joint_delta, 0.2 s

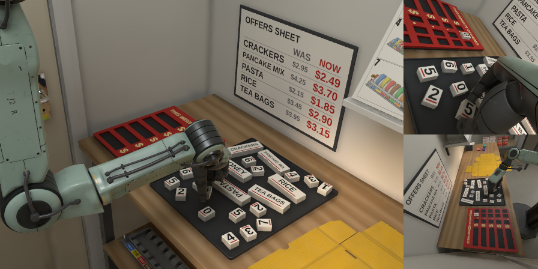R joints -5 -9 110 29 -76 -50, 451 144 47, 1 2 -100, 58 82 2, 17, tips 20 30 149, 20 81 150, 8 52 87, -14 49 78. Torso joints 788. Camera 100 -685 775, 32 78 -53, 93 -36 2

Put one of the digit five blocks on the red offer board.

R475503512479507547485t500504499i500496500m500500500r500500499
